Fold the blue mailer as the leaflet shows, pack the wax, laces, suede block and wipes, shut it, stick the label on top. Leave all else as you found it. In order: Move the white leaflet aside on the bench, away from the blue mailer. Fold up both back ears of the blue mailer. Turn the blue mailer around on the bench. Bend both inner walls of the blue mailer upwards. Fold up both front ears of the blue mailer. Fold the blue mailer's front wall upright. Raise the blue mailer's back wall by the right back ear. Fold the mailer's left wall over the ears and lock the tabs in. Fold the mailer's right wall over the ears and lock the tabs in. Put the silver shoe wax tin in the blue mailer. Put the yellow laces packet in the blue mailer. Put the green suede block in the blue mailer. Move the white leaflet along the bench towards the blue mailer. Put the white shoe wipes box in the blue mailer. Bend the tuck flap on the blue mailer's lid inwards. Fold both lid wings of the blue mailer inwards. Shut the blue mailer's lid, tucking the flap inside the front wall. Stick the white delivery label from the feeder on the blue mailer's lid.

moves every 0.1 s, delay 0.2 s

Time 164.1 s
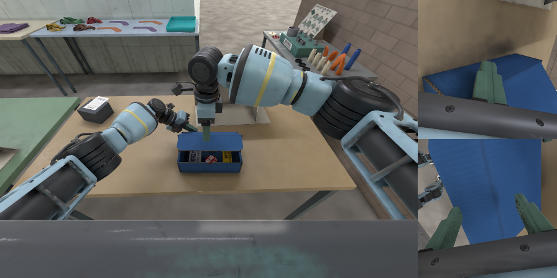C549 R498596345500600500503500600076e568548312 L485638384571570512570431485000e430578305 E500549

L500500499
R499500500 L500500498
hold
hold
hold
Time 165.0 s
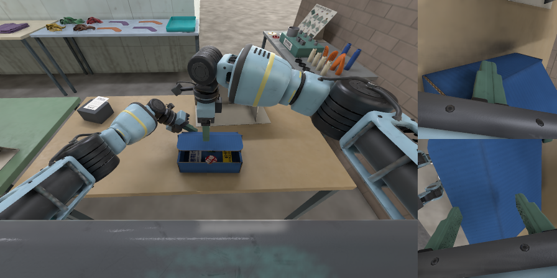C549 R498597346500600496503504600084e566549312 L485638384571569512570431484000e429579305 E500549

R500509500503500500500
R500508497506500500492
R500509497508500500500
R500511498509500500490
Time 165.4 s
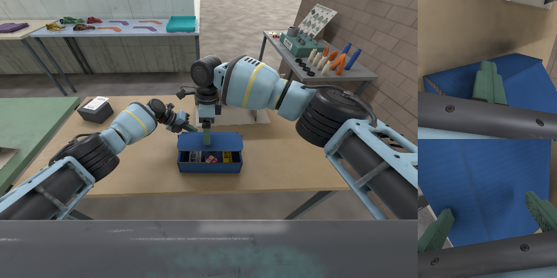C549 R498605349500599487503513599102e561553311 L485638384571569511570431484000e429579305 E500549

R500512498511500500500
R500512499513500500488e513501499
R500512501515500500500e512500499
R500511504517500499489
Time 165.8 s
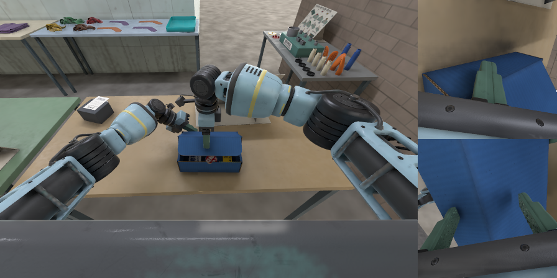C549 R498609348500600500503500600085e566555311 L485638384571569511570431485000e429579305 E500549

R500511504519500499500
R500508505520500500490
R500507505520500500500
R499507506520500500496
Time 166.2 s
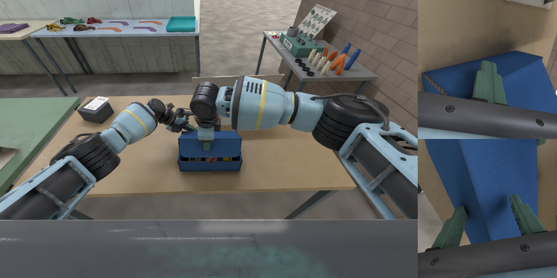C549 R498614349501597524503476597063e571555311 L485638384571569512570431485000e430578305 E500549

R499509504518500500500
R499510501515500500500
R500511498513500500500
R500512497511500500503
